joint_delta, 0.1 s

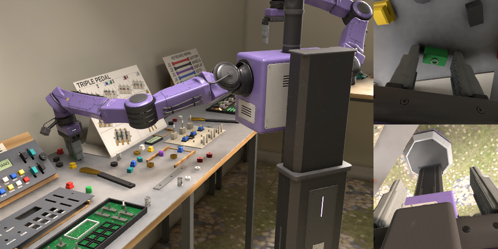R joints 141 44 86 110 87 134 -158, 334 -131 386, 0 0 -100, 0 -100 0, 94. L joints 150 107 38 67 -57 -115 -68, 334 692 22, 5 -20 -98, 96 28 0, 46. Torso joints 687. Base. Camera -1207 917 597, 88 -37 -30, -39 -92 0

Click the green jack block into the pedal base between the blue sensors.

L501499498499501501499474 B500500500
